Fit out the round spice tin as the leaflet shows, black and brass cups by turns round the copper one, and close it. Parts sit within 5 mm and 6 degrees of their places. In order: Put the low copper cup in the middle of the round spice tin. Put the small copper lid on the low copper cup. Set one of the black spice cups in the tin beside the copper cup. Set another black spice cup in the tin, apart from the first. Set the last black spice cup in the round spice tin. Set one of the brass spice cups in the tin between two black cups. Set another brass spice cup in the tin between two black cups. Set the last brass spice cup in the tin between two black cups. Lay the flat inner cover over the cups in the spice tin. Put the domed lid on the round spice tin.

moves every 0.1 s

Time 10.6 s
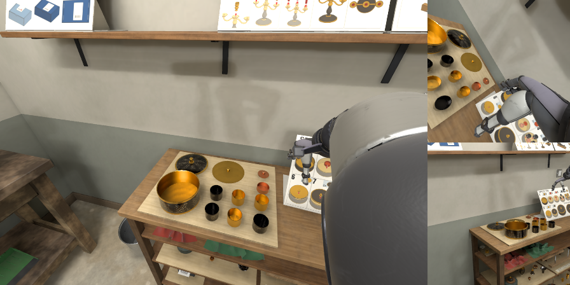C534 R556580340500600500501500600081t513490603i518589604m503590605r489590602e520517256 E500533

R499499500
hold
Ri501500500r500491501
Rm501500500r500464495
Ri502500500m502500500r502447472
Rr502458456
Rr502482465
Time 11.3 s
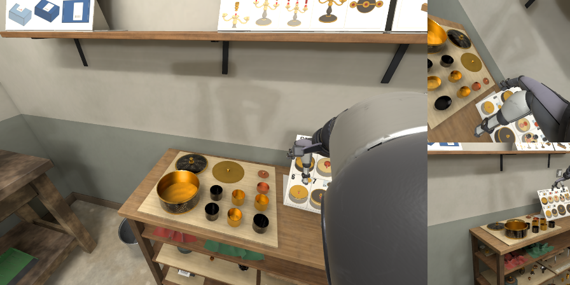C534 R556580340500600500501500600081t513490603i520589604m505590605r491536576e520517256 E500533

Rr501497483
Rr500499494
R499500499r500500495
B502503498
B508510493
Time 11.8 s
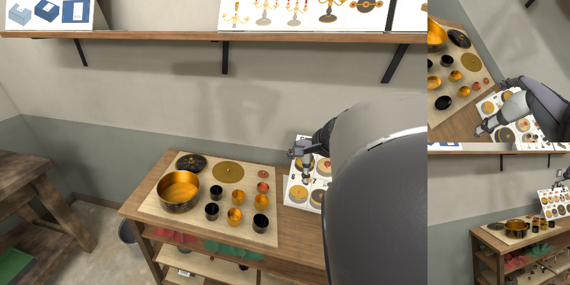C534 R556580340500600500501500600081t513489603i520589604m505590605r491534556e520517257 E500533

B517519486
B526528478
B533536472
B539543468
B543547465
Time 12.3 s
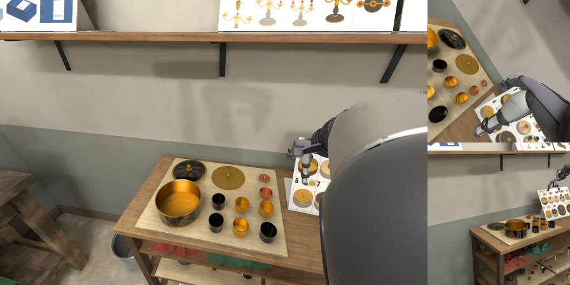C534 R556580340500600500501500600081t513489603i520589604m505590605r491534556e517517259 E500533

B544548463
B544548463
B542546465
B539542468
B533535473
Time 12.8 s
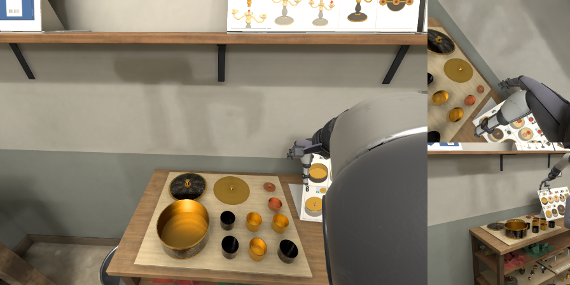C534 R556580340500600500501500600081t513489603i520589604m505590605r491534556e521517256 E500533

B525528479
B517519485
B508510492
hold
hold
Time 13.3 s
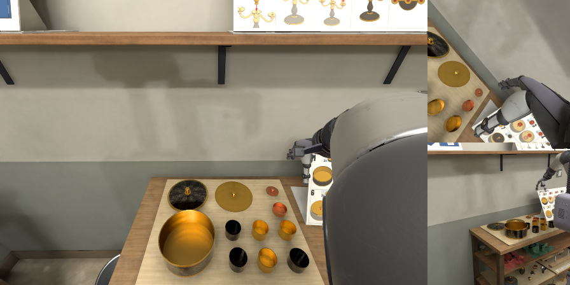C534 R556580339500600500501500600081t513489603i520589604m505590605r491534556e521517255 E500533

hold
hold
hold
hold
hold
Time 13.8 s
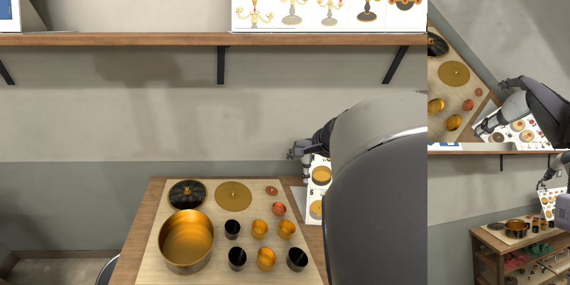C534 R556581340500600500501500600081t513489603i520589604m505590605r491534556e520517256 E500533

hold
R498501500
R496506503500498500500
R492515508500496500500
R487526514500493500500
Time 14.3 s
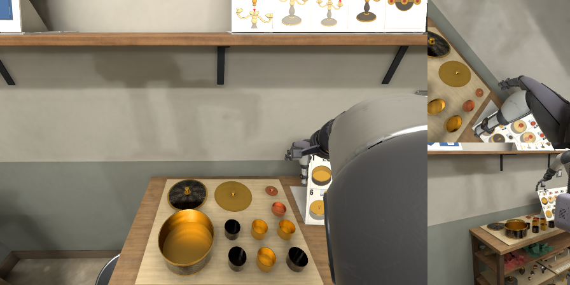C534 R556582340500600500500500600081t513489603i520589604m505590605r491534556e521517257 E500533

R481537518500490500500e522503518
R474546521500488501500e530504522
R467552522501487502500e536507525
R460555522503486503500e541511528
R454554520505487503500e545516530
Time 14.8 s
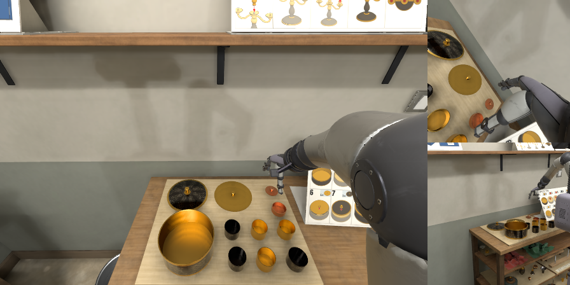C534 R544602350498600501481499598081t513489603i520589604m505590605r491534556e533519267 E500533

R450550517506488504500e550521530
R448543515506491505500
R451533513507494505500
R459522511507498504500e560538523
R470510510506502503500e562543517
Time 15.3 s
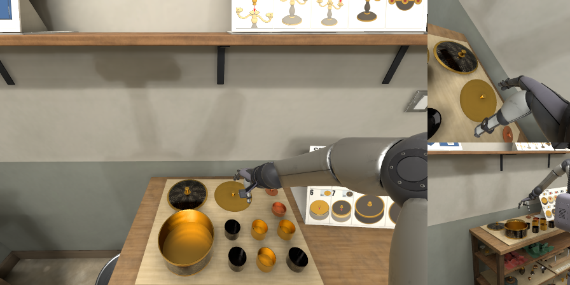C534 R523621357491599509470489595081t513489603i520589604m505590605r491534556e555531279 E500533

R485500510504505502500e560546511
R500493509502508501500e558548504
R517489507500510500500e554548498
R531486504498511499500e550546491
R543485500495511497500e545543485
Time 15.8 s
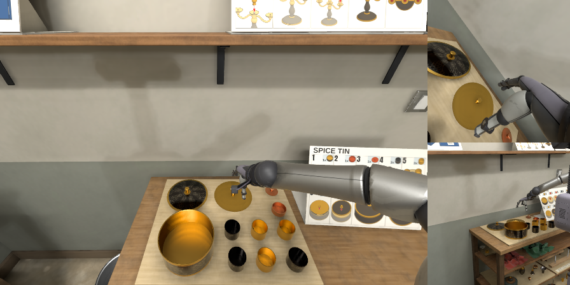C534 R524619361492599512481486597081t513489603i520589604m505590605r491534556e579551281 E500533

R551486496493511496500e540540481
R555488491492510496500e534534479
R556490488492509496500e529528477
R552491485492508497500e524523477
R546493485492507497500e518519481
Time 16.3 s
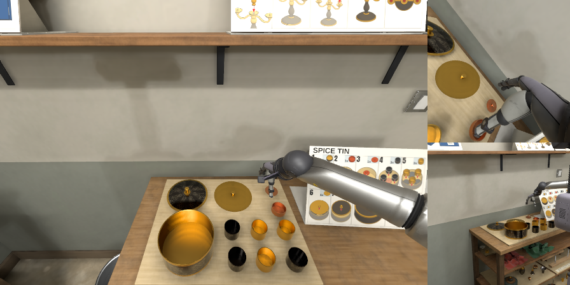C534 R548614357498600502495498600081t513489603i520589604m505590605r491534556e594566272 E500533

R537494486493505498500e514516484
R526496489495503498500
R515497493497502499500
R506498496
hold
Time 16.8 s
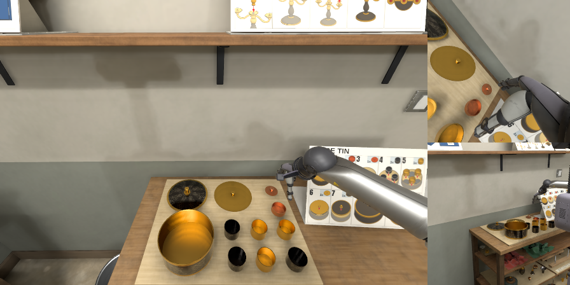C534 R559613353499600495501505600081t513489603i520589604m505590605r491534556e598570267 E500533

hold
hold
hold
hold
R497499499
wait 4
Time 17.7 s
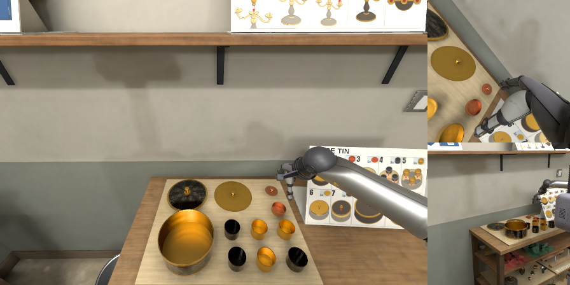C534 R559612352500600495501505600081t513489603i520589604m505590605r491534556e598570267 E500533

E498512
E494539
E488572
E484597
E483602
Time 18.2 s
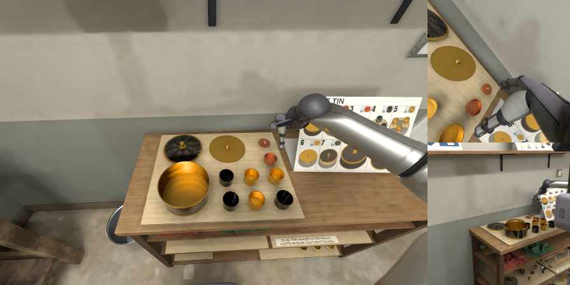C551 R553606358500600495496505600081t513489603i520589604m505590605r491534556e596564275 E497550

E486585
hold
hold
hold
hold
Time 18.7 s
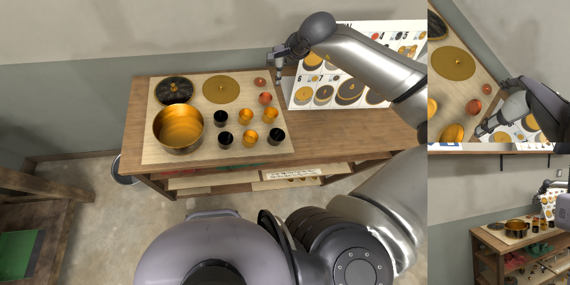C564 R547602364500600495492505600081t513489603i520589604m505590605r491534556e594559282 E495564

hold
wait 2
R501506504t500505501i500492501m500494500
R503514510500501499500t500512501i500485501m500488500
R505528518500502499500t500512501i500487500m500488500
R507539524500503500500t500512500i500489500m500488500
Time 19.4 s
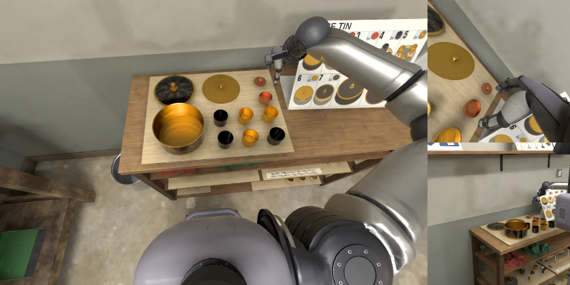C564 R549608368501600494493506600062t513501605i520574605m505578605r491534556e593560284 E495564

R508548526501503500500t500512500i500488500m500488500
R508550525501503500500t500512500i500493500m500488500
R506546517t500505500i500495500m500495500
R503537510t500504500i500497500m500495500
R501525504t500503500
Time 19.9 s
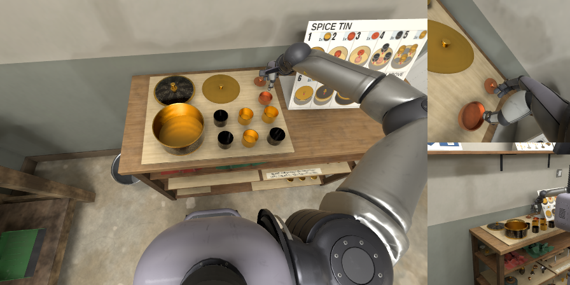C564 R552628376500600495496505600039t513513605i520564605m505565605r491534556e588566290 E495564

R500514501501501500500t499500500i500499500m500499500e499510502
R500507499t500507499i500496499m500496499r500500499e500507501
Rt500502500i500499500m500499500r501500500
R499500499t501507499i500497500m500496499r500500499
Rt500499500i500502500m500501500r500500501
hold
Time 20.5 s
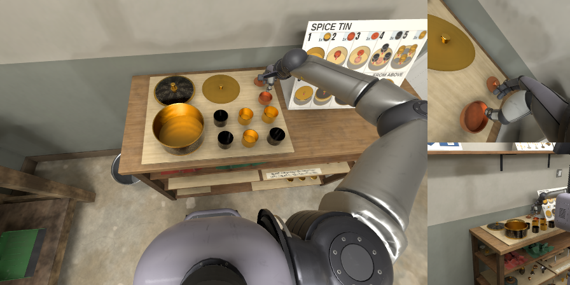C564 R552631377500600495497505600031t513518604i520562605m505561605r492534555e588568291 E495564

Ri500502500
hold
hold
R499505500t500505500i500496500m500496500
R500511500
R500516500i500496500m500496500
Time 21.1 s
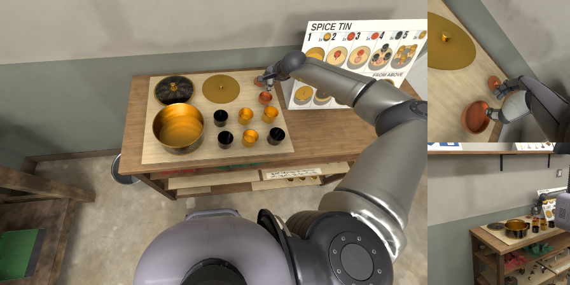C564 R552633377500600495497505600027t513520604i520560605m505560605r492534556e587569292 E495564

R499515500t500504500i500496500m500496500
R499513500i500496500m500496500
R499511499t500503500i500496500m500496500
R499511499t500503500i500496500m500496500
R499509499t500503500i500496500m500496500
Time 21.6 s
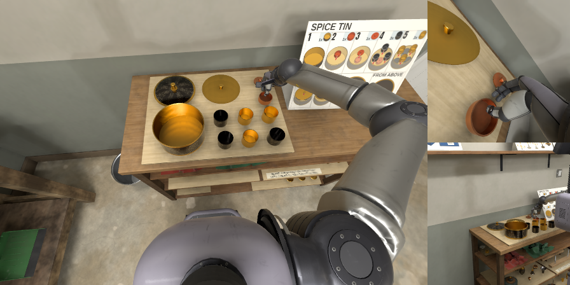C564 R552639377500600495497505600016t513525604i520554605m505553605r492534556e586571292 E495564

R499506499t500503500i500496500m500496500
Rt500504500i500495500m500496500
Rt500504500i500495500m500496500
Rt500504500i500495500m500496500
Rt500504500i500495500m500495500
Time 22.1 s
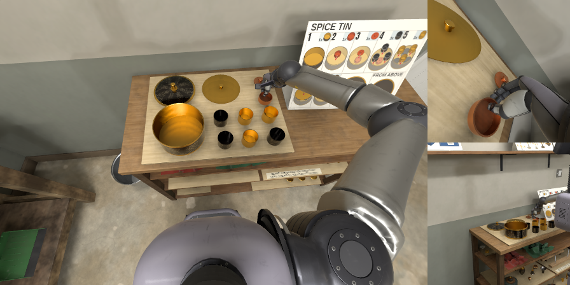C564 R552641377500600495497505600004t513530604i520546605m505547605r492534556e586571293 E495564

Rt500504500i500495500m500495500
Rt500504500i500496500m500495500
R499498500t500502500m500499500
R499493500t500506498i499497498m500498498r500500499
R499487499t501512495i498494497m500496497r500500497
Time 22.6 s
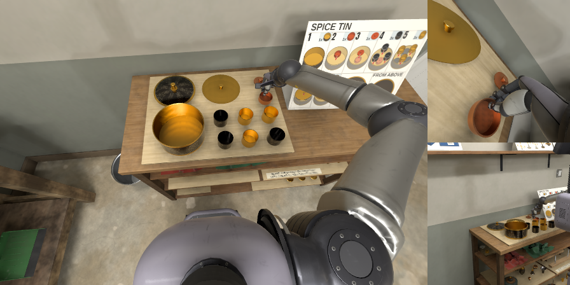C564 R552640377500600495497505600000t513532605i520543606m505544605r492534556e586571293 E495564

R496477497t502516493i498493496m499494496
R491469495i498493497r500500497
R477465489m499493496
R463466482m500493497r500500498
R451473476t501514495i498492497r500500498
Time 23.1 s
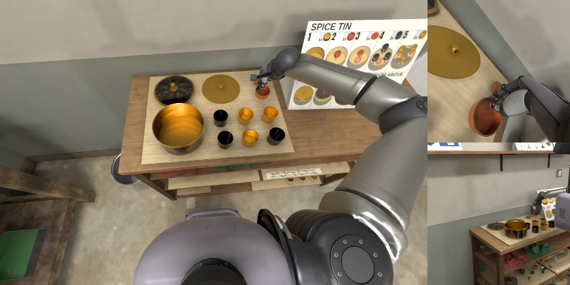C564 R543627373500600495497505600000t513534604i520543605m505543605r492534551e587566291 E495564

R445481472e492493507
R443487471r500500498e488496511
R442489471499500500500
R442490471
R442490471r500501498
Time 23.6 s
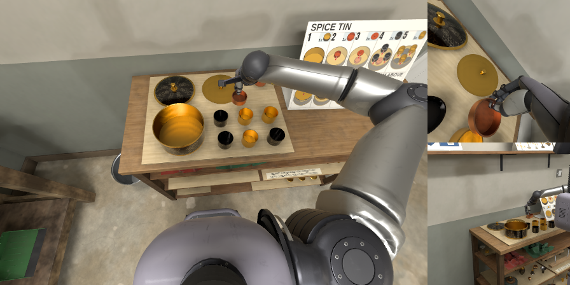C564 R519622361500600495497505600000t513534604i520542605m505543605r492534549e582563296 E495564

R442490471
R442490470
R442490470e467495519
R442490471t502515494r500501499
R442491471
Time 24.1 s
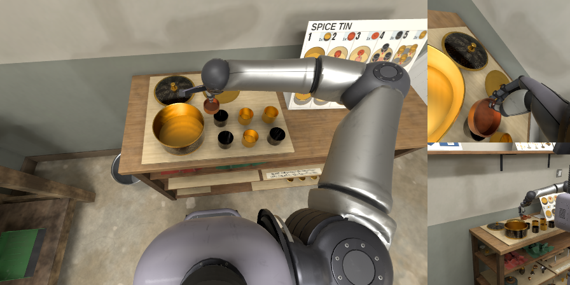C564 R496618350500600495497505600000t513534604i520542605m505543605r492535547e568559305 E495564

R443490471
R444492471
R447494473
R456499478e461500508
R468504483e470505506
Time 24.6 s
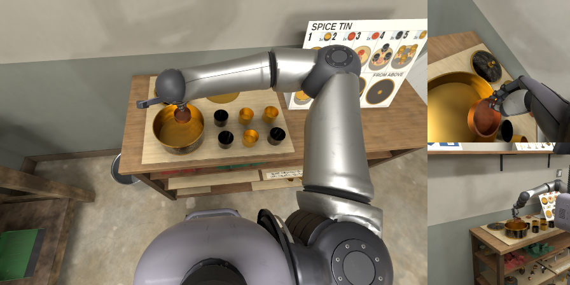C564 R472615338500600495497505600000t513534604i520542605m505543605r492536547e549556310 E495564

R482508490
R492508495
hold
hold
hold
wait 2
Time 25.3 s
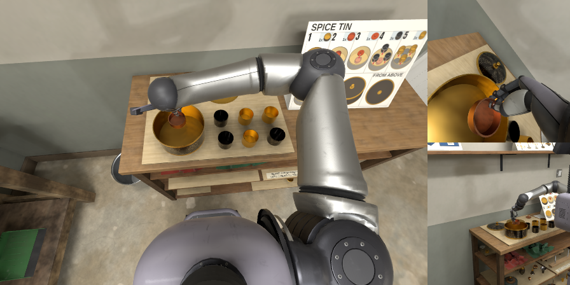C564 R469618336500600495497505600000t513534604i520542605m505543605r492536547e544559311 E495564

hold
hold
R500500499
R501500499
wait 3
R499509500499500499500
R499520501497500498500
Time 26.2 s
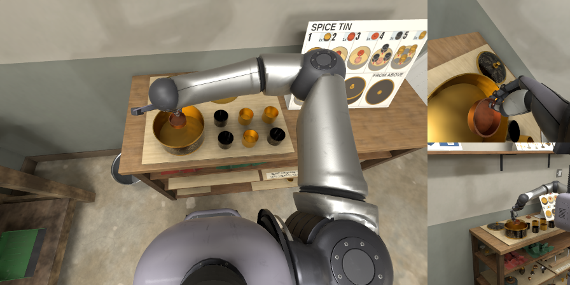C564 R469619336500600494497506600000t513534604i520542605m505543605r492536547e544559311 E495564

R499534501
R499542501
R500542500
R500536499
R500526499e495516501
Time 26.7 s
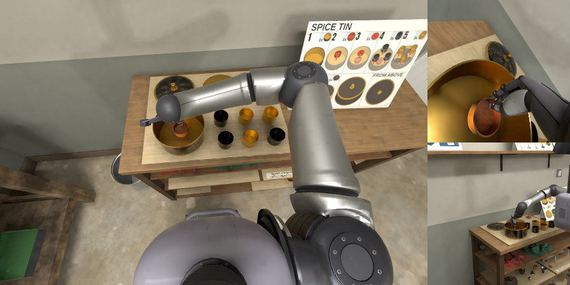C564 R469635336502600492497508600000t513534604i520542605m505543605r492536547e541566312 E495564

R499518499e498514502
R500509499
hold
hold
hold
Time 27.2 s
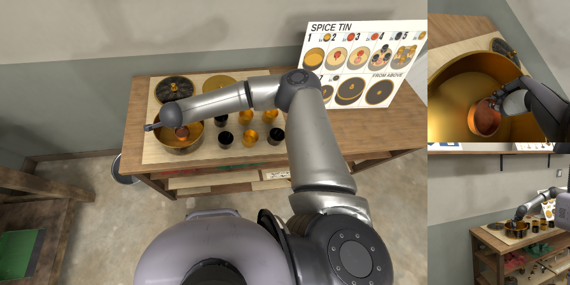C564 R469640336502600492497508600000t513534604i521542605m505543605r492536547e541570313 E495564

R500499500t502511496i498494498m500495498
R500498499t501504499i499498499m500498499
R500497499t500499500i500501500m500501500
R500496499t500498500i500502500m500502500
R499494500t500497500i500503500m500503500
R499490500t500496500i500504500m500504500
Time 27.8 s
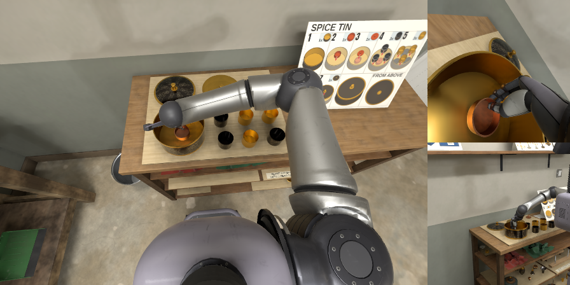C564 R469639336502600492497508600002t513531605i521545605m506545605r492536547e541569313 E495564

R499482499t500489500i500513500m500513500r500499504
R500473500t499481500i501519500m500520500r500499505
R504460502t499484500i500518500m500518500r500500506
R511452508i499511500r500499505
R525455517501500500500
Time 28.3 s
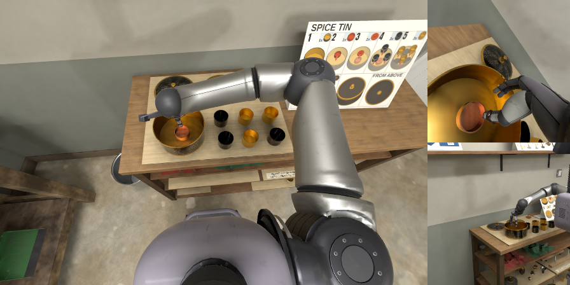C564 R471626338502600492497508600041t512512605i521566606m506567605r492535553e544562312 E495564

R538468527501501500500r500499502e536488492
R548485534502501500500
R553498538
R554504539502501500500
R554507539
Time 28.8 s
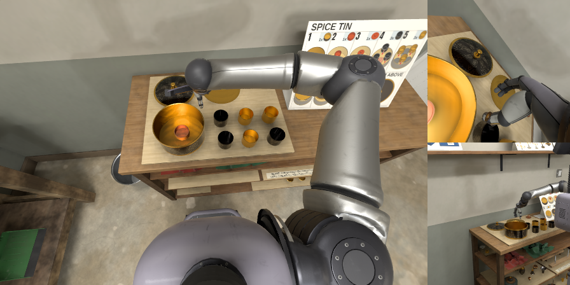C564 R490619352501600494498506600044t512511605i520567606m506568605r492534555e561559307 E495564

R554507539502501500500e533510487
R554508539502501500500
R554508539502501500500
R554508539502501500500
R553507538502501500500
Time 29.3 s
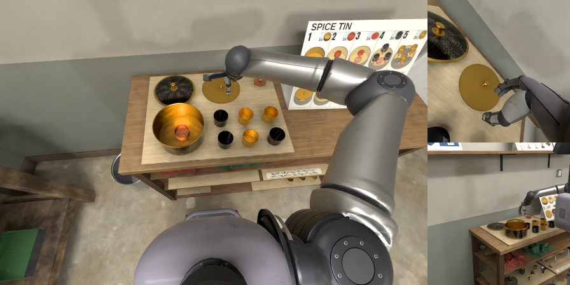C564 R514623369501600496499504600044t512511605i520567606m506568605r492534555e573563302 E495564

R553507538502501500500
R553507538502501500500
R553508538502501500500e504513499
R553509538502501500500
R550511536502501500500
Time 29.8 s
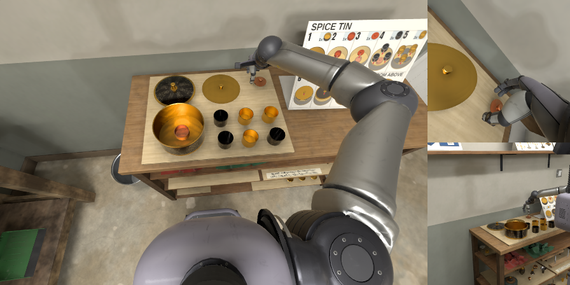C564 R535626385501600498500502600044t512511605i520567606m506568605r492534555e576567301 E495564

R540513529502501500500
R528515520502501500500
R515514511
R506511504
R501506501
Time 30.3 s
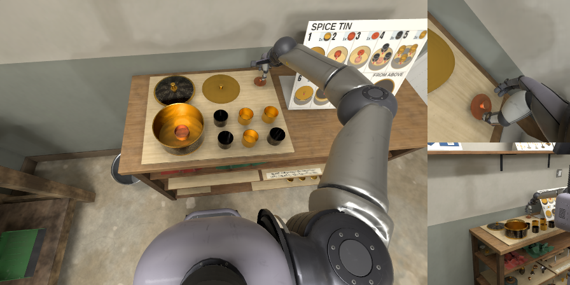C564 R550633395500600500502500600044t512511605i520567606m506568605r492534555e573572302 E495564

hold
hold
hold
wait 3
R498498498
hold
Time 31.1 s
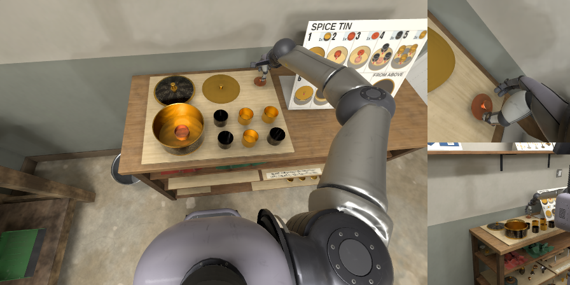C564 R550633395500600500502500600044t512511605i520567606m506568605r492534555e573572303 E495564

hold
hold
R500504499t500505500i500496500m500496500
R500510499t500506500i500495500m500495500
R499514499i500495500m500495500
R499513499t500505500i500494500m500495500
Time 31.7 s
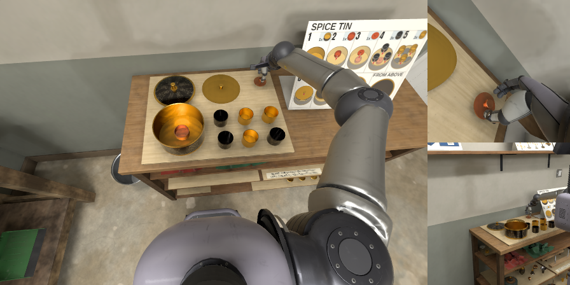C564 R550635395500600500502500600036t512515605i520563606m506564605r492534555e573573303 E495564

R499512499t500505500i500494500m500495500
R500511499t500505500i500494500m500495500
R499508499t500505500i500494500m500495500
Rt500505500i500494500m500495500
Rt500506500i500494500m500495500
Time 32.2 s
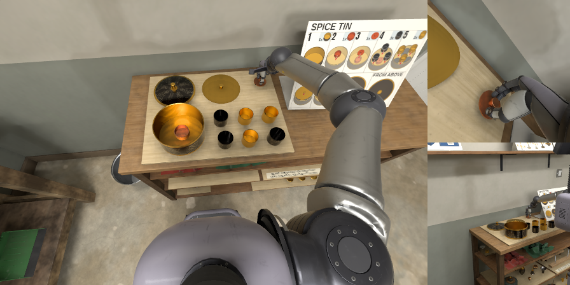C564 R550640395500600500502500600020t512521605i520553606m506556605r492534555e572575303 E495564

Rt501506500i500494500m500495500
Rt501507499i500494499m500495500
Rt501508499i500499499m499500500
R500502499t501505499i499497499m499499499
Rt501509497i499495498m500497498r500500499
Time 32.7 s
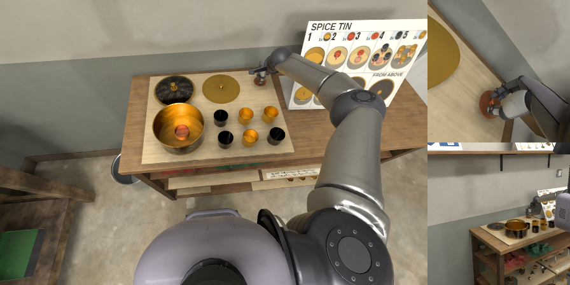C564 R550640395500600500502500600013t512525605i520550606m505553606r492534555e572575304 E495564

Rt501510497i499493498m500494498r500500497
R500500499m500495498
R500495499
R499487499r500500498
R494476495
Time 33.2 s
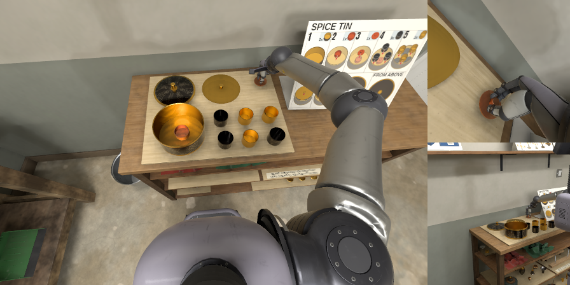C564 R550639395500600500502500600011t512526605i520548605m505551605r492534552e572574303 E495564

R485468488500498500500t501507498i499496499m500497499r500500498
R472468476500496500500r500501498
R460472467500495500500
R451479460500494500500e512488492
R447484457500494500500t501508498r500501499
